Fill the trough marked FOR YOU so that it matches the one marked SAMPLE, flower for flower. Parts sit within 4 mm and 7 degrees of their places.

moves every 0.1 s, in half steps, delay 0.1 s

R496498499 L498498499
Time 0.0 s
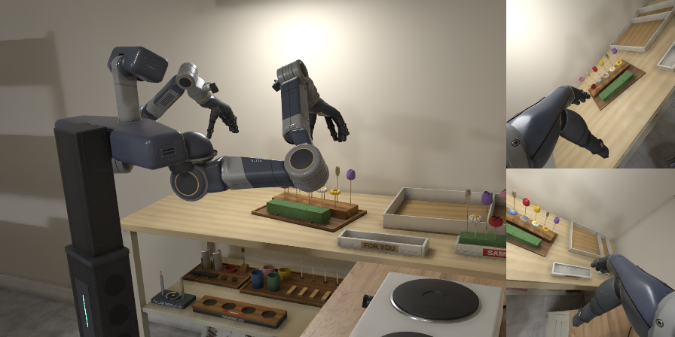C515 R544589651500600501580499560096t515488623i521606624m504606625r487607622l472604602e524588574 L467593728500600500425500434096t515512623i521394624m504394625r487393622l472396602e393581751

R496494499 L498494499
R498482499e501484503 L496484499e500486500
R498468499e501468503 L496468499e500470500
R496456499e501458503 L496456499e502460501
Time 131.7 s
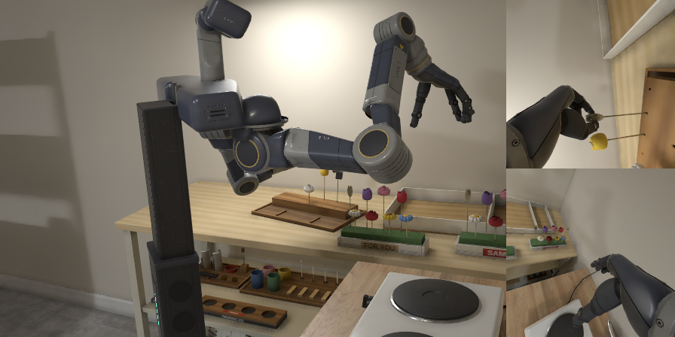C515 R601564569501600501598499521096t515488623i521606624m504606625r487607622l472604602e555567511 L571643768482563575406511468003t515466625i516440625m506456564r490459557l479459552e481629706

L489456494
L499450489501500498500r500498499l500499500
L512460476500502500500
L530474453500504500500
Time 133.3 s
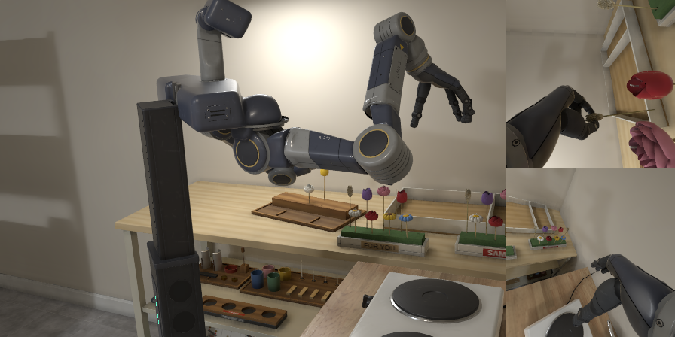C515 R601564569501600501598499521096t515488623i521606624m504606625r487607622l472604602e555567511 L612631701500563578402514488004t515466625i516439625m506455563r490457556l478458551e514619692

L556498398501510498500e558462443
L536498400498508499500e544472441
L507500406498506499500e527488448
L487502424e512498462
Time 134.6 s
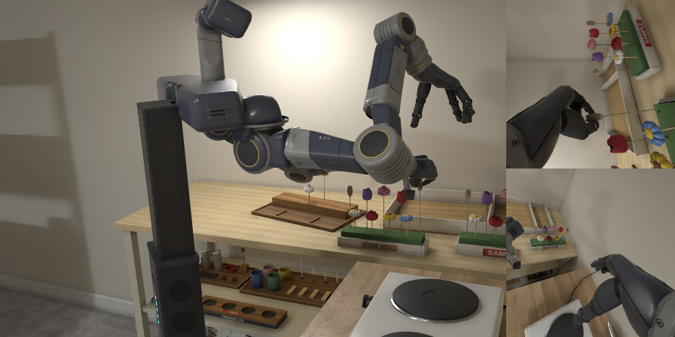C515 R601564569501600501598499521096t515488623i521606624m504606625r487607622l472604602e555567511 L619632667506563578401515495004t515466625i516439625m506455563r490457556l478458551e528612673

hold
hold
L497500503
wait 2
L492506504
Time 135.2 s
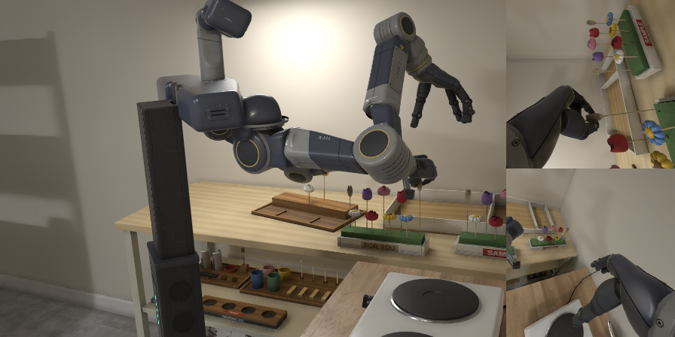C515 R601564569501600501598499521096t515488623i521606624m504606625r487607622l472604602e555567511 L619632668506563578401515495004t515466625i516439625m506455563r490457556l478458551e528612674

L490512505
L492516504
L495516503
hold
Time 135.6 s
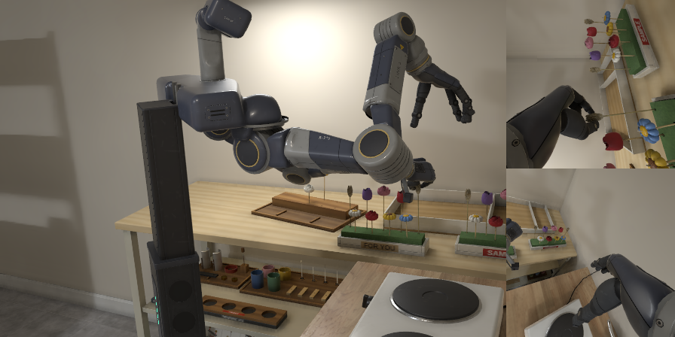C515 R601564569501600501598499521096t515488623i521606624m504606625r487607622l472604602e555567511 L618635668505563577401515495004t515466625i516439625m506455563r490457556l478458551e527614674

L497500501
hold
hold
L501508503
L507518504502500501500
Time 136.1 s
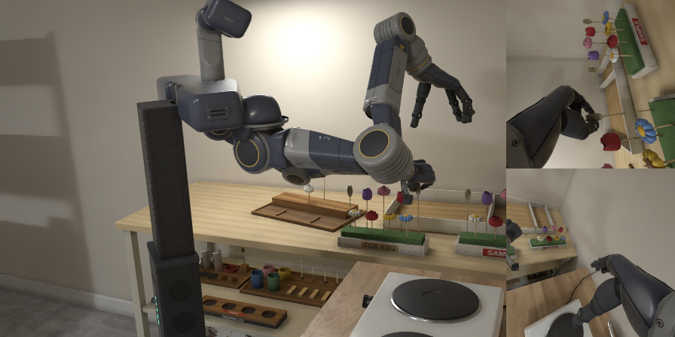C515 R601564569501600501598499521096t515488623i521606624m504606625r487607622l472604602e555567511 L618636668506563578401515495004t515466625i516439625m506455563r490457556l478458551e526614674

L505522504
L500522500t500490497i501509497
L496518499t500497499i500503499
L496512501t500501500i500499500
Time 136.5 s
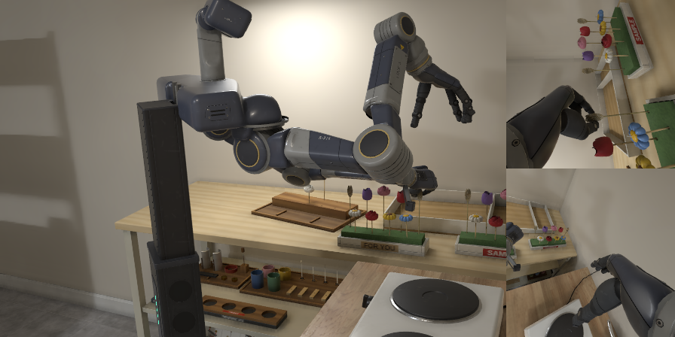C515 R601564569501600501598499521096t515488623i521606624m504606625r487607622l472604602e555567511 L620641668505562578401514495004t515466625i516439625m506455563r490457556l478458551e526614673

L497506503t501502500i500498500
Lt501503500i500497500
Lt501504500i500496500
Lt500507500i500494500m500501505r500502504l501502503
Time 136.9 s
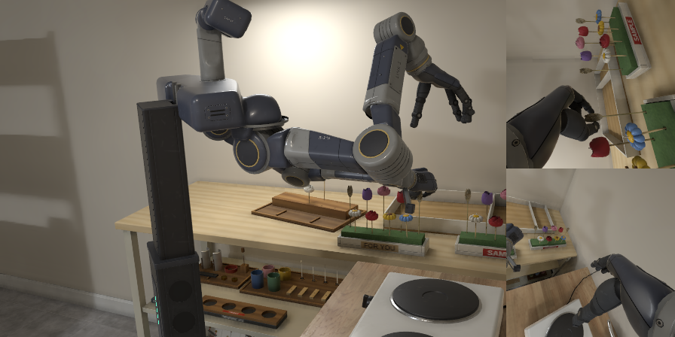C515 R601564569501600501598499521096t515488623i521606624m504606625r487607622l472604602e555567511 L620642669505562578401514495008t515469625i516436625m506455563r490457556l478458551e526615673

Lt500505500i500496500m500501504l500501503
Lm500500506r500502507l500501504
L496496499m500500506r500500504l500501502
L496480486m500500506r500500503l501502504
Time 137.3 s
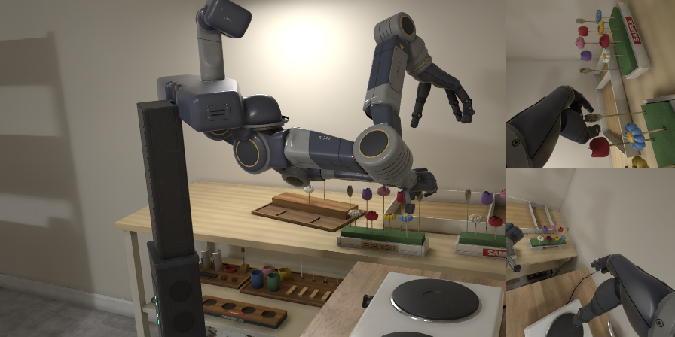C515 R601564569501600501598499521096t515488623i521606624m504606625r487607622l472604602e555567511 L620642669505562578401514495016t515474625i516431625m506456568r490459561l478459555e526615673

L494462473m500501504r500500502
L493446462m500500502r500500502l501501503
L495434456m500500502r500500502
L496424455r500500502l500500502
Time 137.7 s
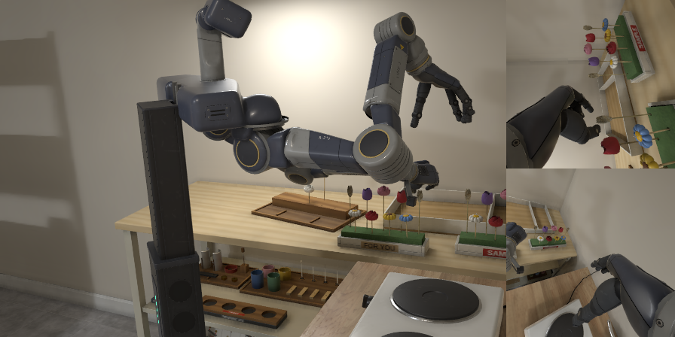C515 R601564569501600501598499521096t515488623i521606624m504606625r487607622l472604602e555567511 L619633661506562578401515495016t515475625i516431625m506457573r490459564l479461558e528613670

L493422456
L494438467r500501501
L495458477e517472487
L497478491
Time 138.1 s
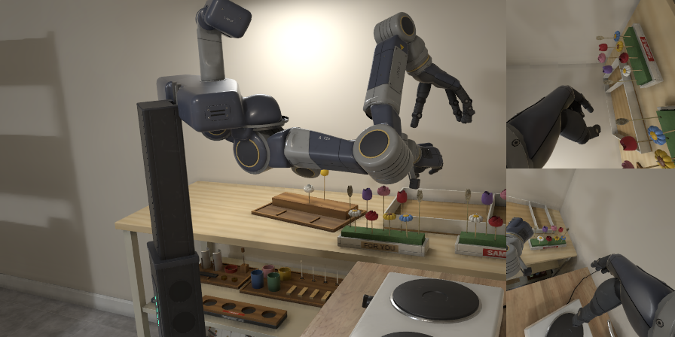C515 R601564569501600501598499521096t515488623i521606624m504606625r487607622l472604602e555567511 L619619653505562578401514495016t515475625i516431625m506457574r490460566l479461560e533606664

hold
L497498503
hold
hold
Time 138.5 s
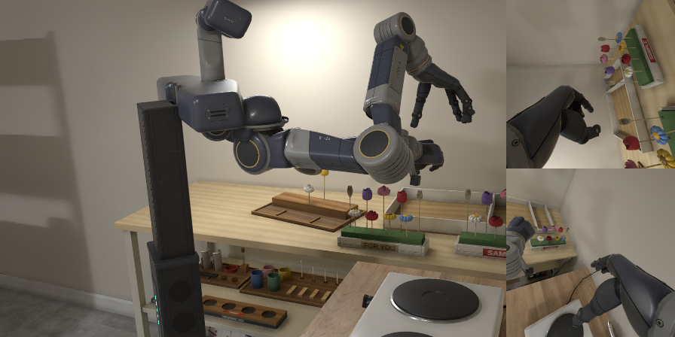C515 R601564569501600501598499521096t515488623i521606624m504606625r487607622l472604602e555567511 L619617652505562578401514495016t515475625i516431625m506457574r490460566l479461560e534604664

hold
hold
hold
hold
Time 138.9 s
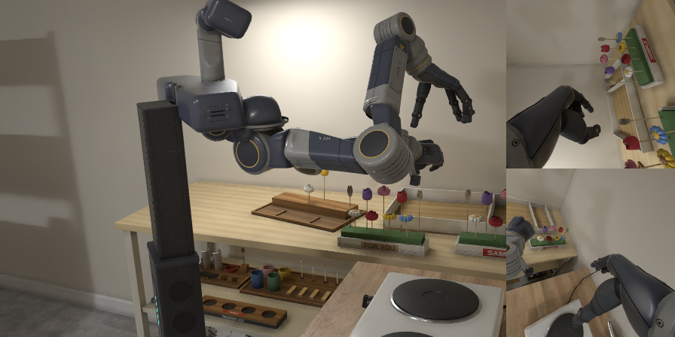C515 R601564569501600501598499521096t515488623i521606624m504606625r487607622l472604602e555567511 L619617652505562578401514495016t515475625i516431625m506457574r490460566l479461560e534604664

hold
hold
hold
hold
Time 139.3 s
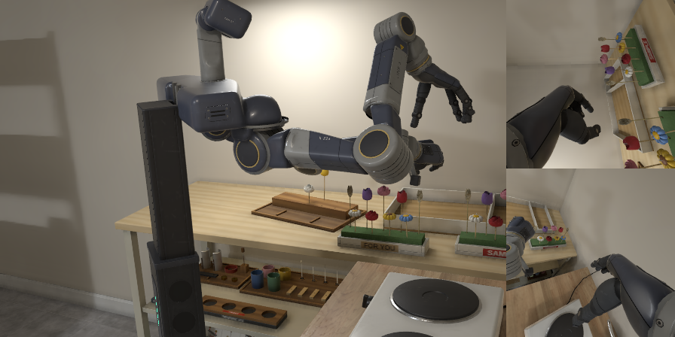C515 R601564569501600501598499521096t515488623i521606624m504606625r487607622l472604602e555567511 L619617652505562578401514495016t515475625i516431625m506457574r490460566l479461560e534604664

done
